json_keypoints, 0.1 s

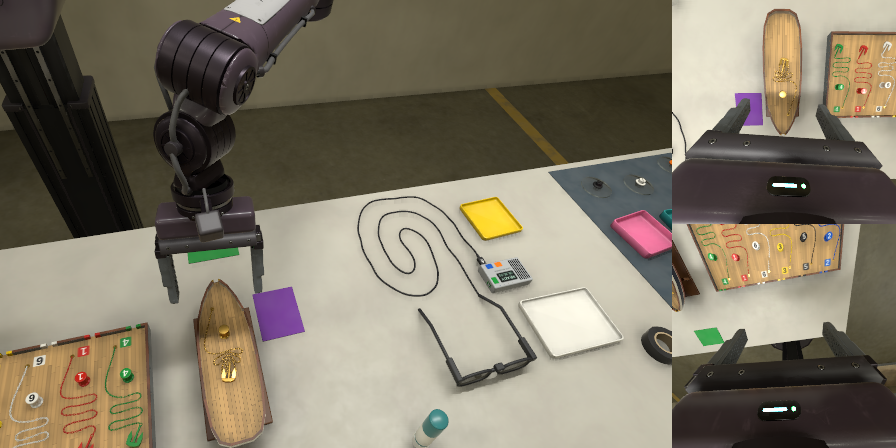R 442 25 235, 0 0 -100, 0 -100 0, 110. L 521 331 152, 31 -1 -95, -2 -100 0, 96. Camera 856 360 650, -63 23 -74, 23 97 10
{"right": {"points": [442.3, 25.8, 355.4, 442.1, 90.4, 235.2, 442.2, -39.6, 235.6]}, "left": {"points": [483.8, 332.1, 266.3, 519.7, 273.1, 152.3, 521.9, 389.2, 152.0]}}

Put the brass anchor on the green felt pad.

{"right": {"points": [442.8, 25.9, 355.3, 442.6, 90.7, 235.1, 442.7, -39.3, 235.4]}, "left": {"points": [517.8, 334.8, 246.9, 552.7, 291.0, 132.9, 556.7, 374.2, 132.6]}}
